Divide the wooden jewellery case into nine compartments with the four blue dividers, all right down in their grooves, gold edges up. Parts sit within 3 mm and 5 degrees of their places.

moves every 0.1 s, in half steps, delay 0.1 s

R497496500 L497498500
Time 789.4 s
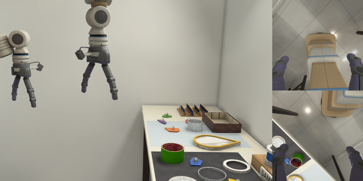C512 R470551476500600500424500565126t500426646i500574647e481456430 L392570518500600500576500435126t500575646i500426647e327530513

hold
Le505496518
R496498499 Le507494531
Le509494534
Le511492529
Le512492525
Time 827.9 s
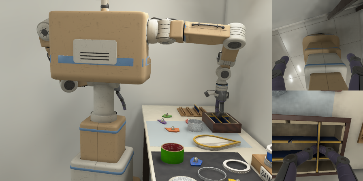C512 R610608608500600510496490599000t500494645i500506646e604504558 L468610649500600500598500480126t500575646i500426647e411569621

Rt500525484i500462471
Rt500513494i500479489
R497496497t500499500i500500501
Rt500498500i500502500
R499496499t500496500i500504500
R499488499t500494500i500507499
R499476499t500493500i500507499
R496462499t500496500i500504500
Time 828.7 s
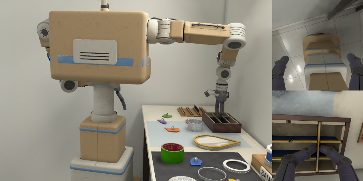C512 R610607608500600510496490599008t500487645i500512646e604504557 L468610649500600500598500480126t500575646i500426647e411569621

R496448499
R493454513500488500500t500500501
R487472532500470500500
R476488563500446500500
R470496590500424500500
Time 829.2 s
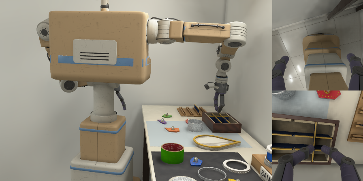C512 R608598612499599510482490598014t500485646i500515646e605503560 L468610649500600500598500480126t500575646i500426647e411569621

R462496610500406500500e503510619 Le501500499
R458496614499398499500e493502633
R459494616500396497500
R458496614500398500500
R461500609501404501500
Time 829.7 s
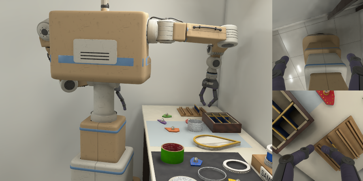C512 R600598637492600505420491559014t500485646i500515646e603505586 L468610649500600500598500479126t500575646i500426647e411569621

R466506592501418499500
R474510566503440497500
R485510536501466499500
R493508510501488499500
hold
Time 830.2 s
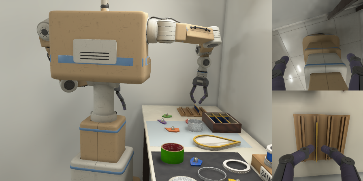C512 R593601659490600500400490499014t500485646i500515646e592506611 L468610649500600500598500480126t500575646i500426647e411569621

hold
hold
R499502499
R499510499
R498522496
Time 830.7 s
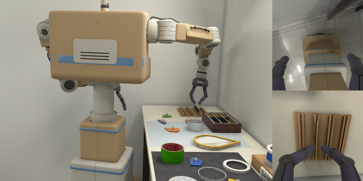C512 R593602659491600500400491498014t500485646i500515646e592507611 L468610649500600500598500480126t500575646i500426647e411569621

R498530496
R497526497500500500500
R497516497
hold
R497500497
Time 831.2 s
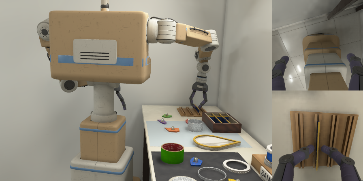C512 R593609659490600500400490498014t500485646i500515646e591511613 L468610649500600500598500480126t500575646i500426647e411569621

hold
hold
Rt500506500i500496501
hold
Rt500506500i500495500
Rt500506500i500494500
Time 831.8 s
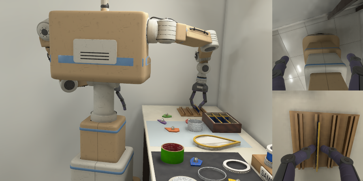C512 R593609659490600500400490498006t500490646i500512647e591511612 L468610649500600500598500480126t500575646i500426647e411569621

R499494499i500494500
R499486499t500501499i500498499
R496472499t500511494i500482491
R497448497t500522486i500468479
R498432493500502500500t500529481i500460470
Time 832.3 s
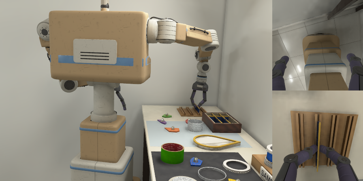C512 R593605659491600500400491498000t500494646i500508646e592508611 L468610649500600500598500480126t500575646i500426647e411569621

R502442477499512501500e519466480
R507460457497528500500
R518480426497550500500
R527490396497570500500
R530498377497582503500
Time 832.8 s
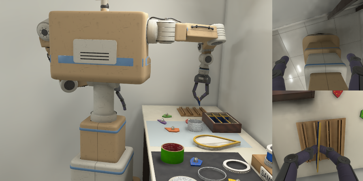C512 R596595648491600502403491524000t500495645i500507646e601503594 L468610649500600499598500479126t500575646i500426647e411569621

R530498375497584503500
R532496373497586503500
R532496376497586503500
R530498377496584504500
R530500377496584504500
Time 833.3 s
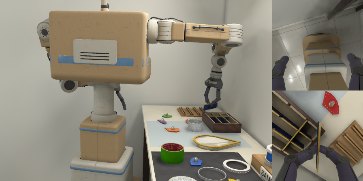C512 R604595619492599506441490580000t500495645i500507646e605503566 L468610649500600500598500480126t500575646i500426647e411569621

R525502395499572504500e479498403
R520508415500558503500e478502424
R511508450499536501500e485504461
R505504477
R500500494500504500500
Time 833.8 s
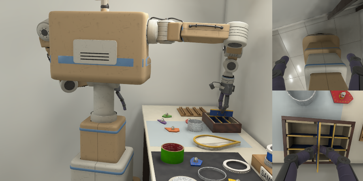C512 R610597595493599509496490599000t500495645i500507646e600503543 L468609649500600500598500480126t500575646i500426647e411569621

hold
hold
hold
R497498497
hold
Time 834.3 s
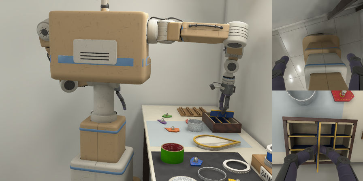C512 R611597594493599510497490599000t500495645i500507646e600503542 L468610649500600500598500480126t500575646i500426647e411569621

R497500494499498499500
R497504494
R498506496
R501506499
R501504499
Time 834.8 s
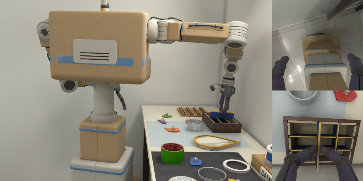C512 R611599593494599509496491600000t500495645i500507646e600503543 L468610649500600500598500480126t500575646i500426647e411569621

R500504500
R497506500501502499500
R496508499501500496500
R496508499501500493500
R494508497500500492500
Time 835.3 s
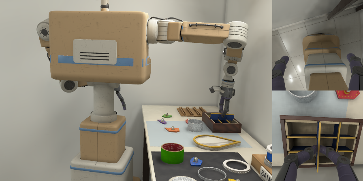C512 R611602594496599509496491599000t500495645i500508646e600503543 L468610649500600500598500480126t500575646i500426647e411569621

R494508497501500493500
R496508499500500494500
R496508499
R496508499
R499508499
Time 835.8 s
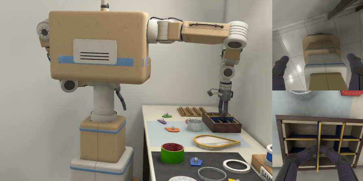C512 R610605594500600509496491600000t500495645i500508646e601503544 L468610649500600500598500480126t500575646i500426647e411569621

R499508499
R499508499
R497508497
R497508497
R499506499
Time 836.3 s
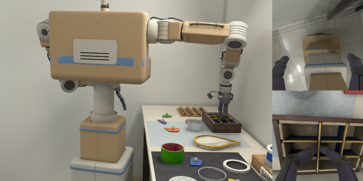C512 R610608594500600509496491600000t500495645i500508646e601503545 L468610649500600500598500480126t500575646i500426647e411569621

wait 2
Rt500519489i500470481
R497496500t500506497i500490496
R497494500t500499500i500501500
Rt500497500i500503500
R497488497t500495500i500505500
